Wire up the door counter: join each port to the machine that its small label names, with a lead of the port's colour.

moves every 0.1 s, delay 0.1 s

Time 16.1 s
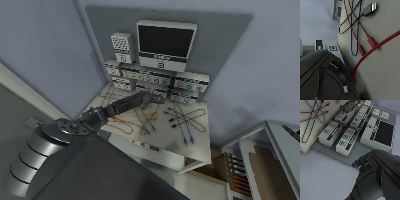C550 R635587283552542574418500557061t513489603i513589604m505537563r491534556l482533550e599607187 L520657379514577562403499523001t515470590i515450592m506462553r492465547l482465543e435606310 E530550

L503503518
hold
L500499501500501500500
hold
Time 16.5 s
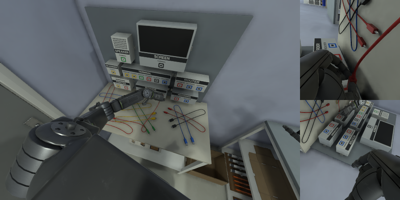C550 R635587282552542574418500557061t513489603i513589604m505537563r491534556l482533550e599607187 L521659386520576562405500530001t515470590i515450592m506462553r492465547l482465543e442603316 E530550

hold
hold
L501499502501500500500
L503499505
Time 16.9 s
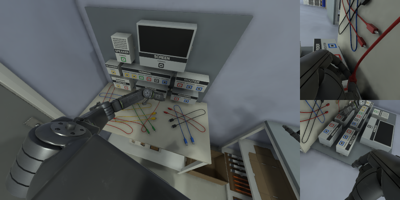C550 R635587283552542574418500557061t513489603i513589604m505537563r491534556l482533550e599607187 L522659386520576561405500531001t515470590i515450592m506462553r492465547l482465543e443603316 E530550

L503499507
L502499506
L501499504
L500499502501499500500
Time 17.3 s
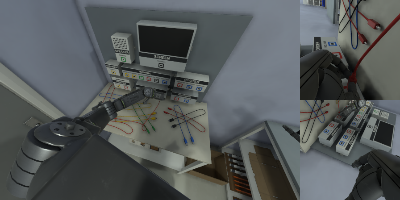C550 R635587283552542574418500557061t513489603i513589604m505537563r491534556l482533550e599607187 L523659388520576562405500531001t515470590i515450592m506462553r492465547l482465543e445603317 E530550

L498499501
L496499501
L495499501
L495499501
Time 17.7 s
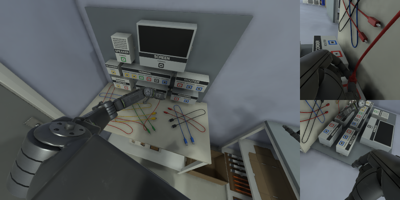C550 R635587283552542574418500557061t513489603i513589604m505537563r491534556l482533550e599607187 L522659389520575563405500530001t515470590i515450592m506462553r492465547l482465543e446603317 E530550

L496499501
L496499501
L498499501
L499499501
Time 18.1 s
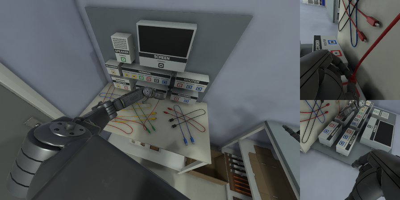C550 R635587283552542574418500557061t513489603i513589604m505537563r491534556l482533550e598607187 L521659390520576562405500531001t514470590i516450593m506462553r492465547l482465543e445603317 E530550

L501499502
L503499502
L503499502500499500500
L503499503
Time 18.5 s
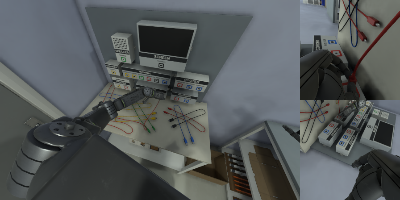C550 R635587283552542575418500557061t513489603i513589604m505537563r491534556l482533550e599607187 L522658390520576562405500531001t515470590i516450593m506462553r492465547l482465543e446603318 E530550

hold
hold
hold
hold
